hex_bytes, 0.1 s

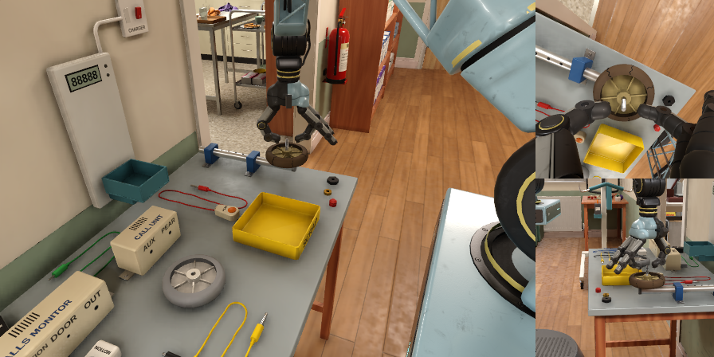R 50 444 911, 0 100 -1, 100 0 -2, 40, tips 0 -33 158, 30 125 157, 0 30 160, -30 125 156. Camera 563, -1 53 85, 100 2 0

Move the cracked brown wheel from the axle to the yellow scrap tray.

7FF804877800800800BD0800800800800800800800800800800800800
